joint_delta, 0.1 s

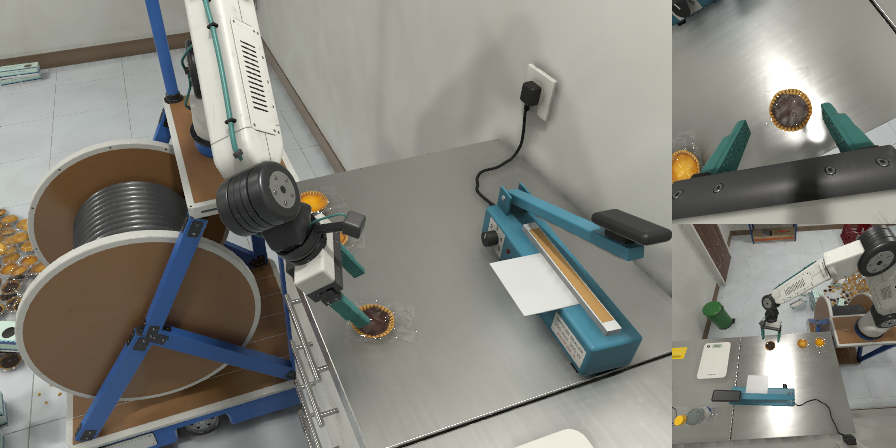R joints 94 34 94 42 55 -103, 309 -695 68, 54 -13 -83, -29 -96 -4, 85. Camera 105 -1235 686, 24 73 -64, 95 -32 -2

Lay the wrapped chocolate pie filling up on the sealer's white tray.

R501497508500478485500
